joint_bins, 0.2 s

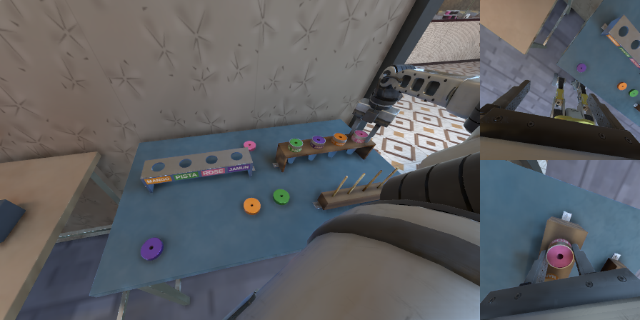R joints 115 94 -127 56 -84 79 -133, 265 -707 100, 0 0 -100, -99 -10 0, 45. L joints 131 49 -101 112 122 -98 63, 357 188 351, 0 0 -100, 0 -100 0, 110. Torso joints 440. Base. Head -35 46. Camera 106 -46 494, 57 -40 -72, -57 -82 0

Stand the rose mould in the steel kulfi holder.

130 130 134 130 122 134 129 82 128 128 128 128 128 128 128 255 128 128 128 128 128 128
